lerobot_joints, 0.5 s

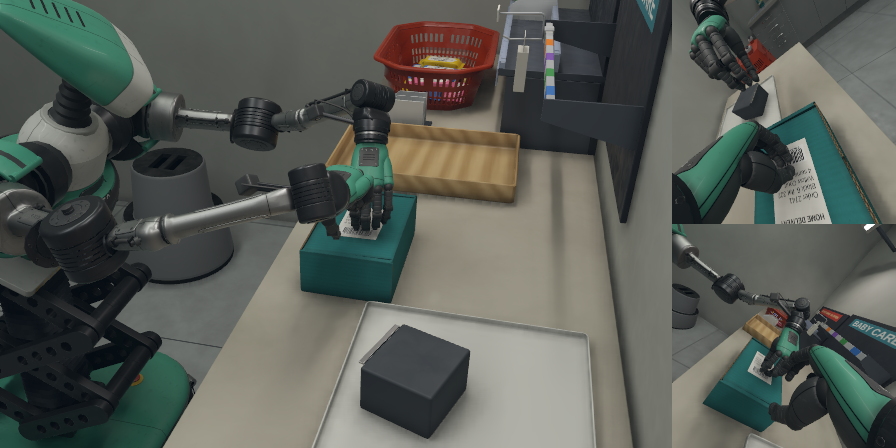R joints 123 33 -80 44 -36 86 111, 685 -143 965, 2 42 -91, 4 90 42, 40, tips 15 19 124, 23 74 125, 6 74 125, -10 40 66, -22 39 59. L joints 106 8 -46 51 82 -91 -43, 685 3 879, 0 0 -100, -17 99 0, 4, tips 16 -38 124, 21 -57 125, 4 -57 125, -12 -58 122, -27 -60 109. Torso joints 69. Base. Camera 916 -1106 1521, -21 84 -50, 97 24 0
{"right_j1.pos": 123.1, "right_j2.pos": 32.8, "right_j3.pos": -80.4, "right_j4.pos": 44.4, "right_j5.pos": -35.7, "right_j6.pos": 85.7, "right_j7.pos": 111.4, "right_grip.pos": 42, "right_thumb_x.pos": 14.8, "right_thumb_y.pos": 19.2, "right_thumb_z.pos": 124.4, "right_index_x.pos": 23.5, "right_index_y.pos": 74.3, "right_index_z.pos": 125.3, "right_middle_x.pos": 6.1, "right_middle_y.pos": 74.4, "right_middle_z.pos": 125.3, "right_ring_x.pos": -9.9, "right_ring_y.pos": 40.3, "right_ring_z.pos": 65.8, "right_little_x.pos": -21.6, "right_little_y.pos": 39.3, "right_little_z.pos": 59.3, "left_j1.pos": 106.4, "left_j2.pos": 8.3, "left_j3.pos": -46.2, "left_j4.pos": 50.5, "left_j5.pos": 81.8, "left_j6.pos": -90.7, "left_j7.pos": -42.6, "left_grip.pos": 4, "left_thumb_x.pos": 16.3, "left_thumb_y.pos": -38.2, "left_thumb_z.pos": 124.0, "left_index_x.pos": 20.8, "left_index_y.pos": -56.9, "left_index_z.pos": 125.1, "left_middle_x.pos": 3.9, "left_middle_y.pos": -57.2, "left_middle_z.pos": 125.0, "left_ring_x.pos": -12.4, "left_ring_y.pos": -57.6, "left_ring_z.pos": 121.9, "left_little_x.pos": -27.4, "left_little_y.pos": -60.0, "left_little_z.pos": 109.3, "t1.pos": 69.0, "forward.pos": 0.0, "left.pos": 0.0, "turn_left.pos": 0.0}

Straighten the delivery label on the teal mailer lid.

{"right_j1.pos": 123.0, "right_j2.pos": 32.1, "right_j3.pos": -80.5, "right_j4.pos": 43.1, "right_j5.pos": -35.7, "right_j6.pos": 86.1, "right_j7.pos": 111.0, "right_grip.pos": 42, "right_thumb_x.pos": 15.0, "right_thumb_y.pos": 18.8, "right_thumb_z.pos": 124.3, "right_index_x.pos": 23.5, "right_index_y.pos": 74.7, "right_index_z.pos": 125.2, "right_middle_x.pos": 6.0, "right_middle_y.pos": 73.9, "right_middle_z.pos": 125.3, "right_ring_x.pos": -9.9, "right_ring_y.pos": 39.6, "right_ring_z.pos": 65.7, "right_little_x.pos": -21.4, "right_little_y.pos": 39.2, "right_little_z.pos": 59.4, "left_j1.pos": 105.1, "left_j2.pos": 7.4, "left_j3.pos": -46.8, "left_j4.pos": 50.7, "left_j5.pos": 80.8, "left_j6.pos": -89.2, "left_j7.pos": -42.6, "left_grip.pos": 7, "left_thumb_x.pos": 15.3, "left_thumb_y.pos": -36.2, "left_thumb_z.pos": 124.0, "left_index_x.pos": 21.6, "left_index_y.pos": -58.1, "left_index_z.pos": 125.4, "left_middle_x.pos": 4.4, "left_middle_y.pos": -57.5, "left_middle_z.pos": 125.1, "left_ring_x.pos": -12.5, "left_ring_y.pos": -57.5, "left_ring_z.pos": 121.9, "left_little_x.pos": -27.5, "left_little_y.pos": -59.9, "left_little_z.pos": 109.3, "t1.pos": 68.9, "forward.pos": -0.2, "left.pos": 0.1, "turn_left.pos": 0.0}
